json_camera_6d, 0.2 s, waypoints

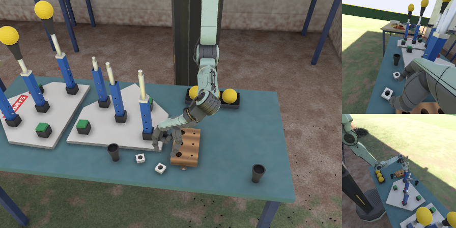R -24 141 1129, -17 92 35, -89 -30 35, 32, tips 19 21 148, 20 92 150, 8 52 90, -13 48 79. Base. Camera 991, -3 -71 -71
{"arm": {"position": [-0.024, 0.141, 1.129], "rotation": [-0.432, 0.251, -0.866, -0.886, -0.301, 0.354], "gripper": 0.032, "thumb": [0.019, 0.021, 0.148], "index": [0.020, 0.092, 0.150], "middle": [0.008, 0.052, 0.090], "ring": [-0.013, 0.048, 0.079]}, "base": [0.000, 0.000, 0.000]}

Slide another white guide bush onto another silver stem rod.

{"arm": {"position": [-0.025, 0.155, 1.147], "rotation": [-0.494, 0.221, -0.841, -0.842, -0.362, 0.399], "gripper": 0.032, "thumb": [0.020, 0.021, 0.148], "index": [0.020, 0.092, 0.150], "middle": [0.007, 0.052, 0.089], "ring": [-0.013, 0.048, 0.080]}, "base": [0.000, 0.000, 0.000]}
